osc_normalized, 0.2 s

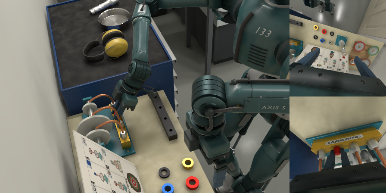R 567 -122 67, 53 -2 -84, 4 100 0, 18. L 442 344 339, 0 0 -100, 0 100 0, 110. Base. Camera 653 725 997, -16 -68 -71, -94 33 -10

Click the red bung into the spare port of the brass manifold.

[0.000, 0.000, 0.000, 0.000, 0.000, 0.000, 0.99, 0.000, 0.000, 0.000, 0.000, 0.000, 0.000, -1.00, 0.000, 0.000, 0.000]
